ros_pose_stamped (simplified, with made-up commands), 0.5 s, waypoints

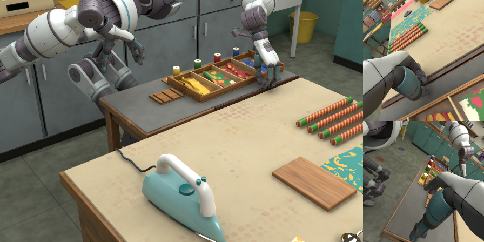R 347 -427 142, -1 0 -100, 35 94 0, 119, tips 22 -14 152, 30 130 153, 6 130 155. L 768 -64 25, -7 3 -100, -93 35 7, 13, tips 22 -42 154, 30 -75 155, 6 -75 154. Base. Camera 1340 -1619 808, -45 73 -51, 85 52 0
right_pose: {position: {x: 0.3475, y: -0.4273, z: 0.1424}, orientation: {x: -0.180, y: -0.984, z: 0.001, w: 0.004}}
right_gripper: {position: 0.1190}
right_thumb: {thumb_x: 0.0218, thumb_y: -0.0142, thumb_z: 0.1517}
right_index: {index_x: 0.0300, index_y: 0.1298, index_z: 0.1533}
right_middle: {middle_x: 0.0060, middle_y: 0.1304, middle_z: 0.1548}
left_pose: {position: {x: 0.7675, y: -0.0639, z: 0.0251}, orientation: {x: 0.567, y: -0.823, z: -0.031, w: 0.021}}
left_gripper: {position: 0.0128}
left_thumb: {thumb_x: 0.0217, thumb_y: -0.0417, thumb_z: 0.1535}
left_index: {index_x: 0.0297, index_y: -0.0747, index_z: 0.1546}
left_middle: {middle_x: 0.0061, middle_y: -0.0751, middle_z: 0.1539}
base: {forward: 0.0000, left: 0.0000, turn_left: 0.000}

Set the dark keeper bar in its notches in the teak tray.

right_pose: {position: {x: 0.3776, y: -0.4219, z: 0.1421}, orientation: {x: -0.180, y: -0.984, z: -0.002, w: 0.002}}
right_thumb: {thumb_x: 0.0217, thumb_y: -0.0143, thumb_z: 0.1521}
right_index: {index_x: 0.0297, index_y: 0.1305, index_z: 0.1533}
right_middle: {middle_x: 0.0063, middle_y: 0.1299, middle_z: 0.1546}
left_pose: {position: {x: 0.7679, y: -0.0638, z: 0.0338}, orientation: {x: 0.567, y: -0.823, z: -0.031, w: 0.021}}
left_gripper: {position: 0.0365}
left_thumb: {thumb_x: 0.0216, thumb_y: -0.0292, thumb_z: 0.1534}
left_index: {index_x: 0.0297, index_y: -0.0897, index_z: 0.1545}
left_middle: {middle_x: 0.0061, middle_y: -0.0873, middle_z: 0.1548}
